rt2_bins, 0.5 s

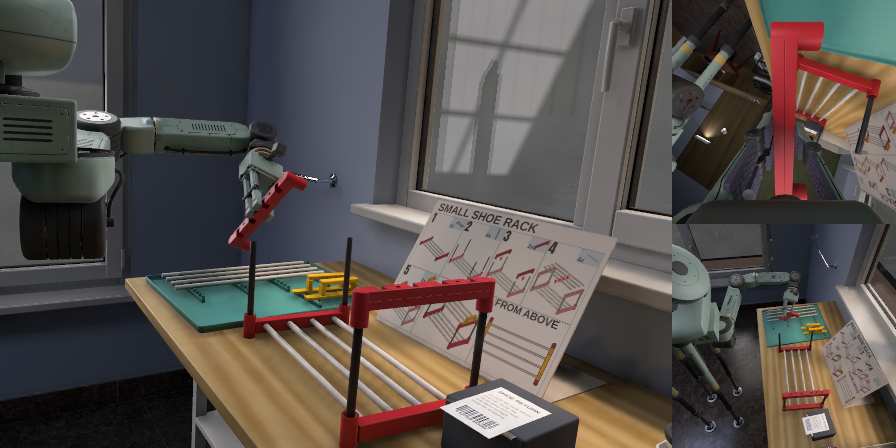R 606 121 1022, -36 -77 -54, 90 -13 -41, 23. Base. Camera 94 -875 1200, 57 81 -18, 82 -56 7

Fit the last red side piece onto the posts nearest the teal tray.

0 133 112 142 122 191 169 254 128 128 128
